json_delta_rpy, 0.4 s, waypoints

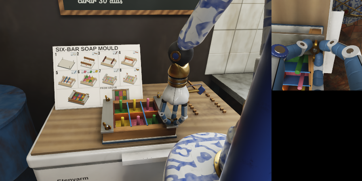R 323 99 941, 4 -2 -100, -89 46 -4, 15, tips 0 -17 147, 11 7 146, -13 11 146. Base. Camera -184 301 1336, 88 -11 -46, -12 -99 1

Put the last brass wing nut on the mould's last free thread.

{"arm": {"position": {"x": 0.9, "y": 3.1, "z": -0.3}, "rotation": {"roll": -0.2, "pitch": -0.1, "yaw": -52.4}, "thumb": {"thumb_x": 0.0, "thumb_y": 0.8, "thumb_z": -0.3}, "index": {"index_x": 0.3, "index_y": -0.4, "index_z": -0.1}, "middle": {"middle_x": -2.1, "middle_y": -4.9, "middle_z": 0.0}}, "base": {"forward": 0.1, "left": 0.1, "turn_left": 0.0}}
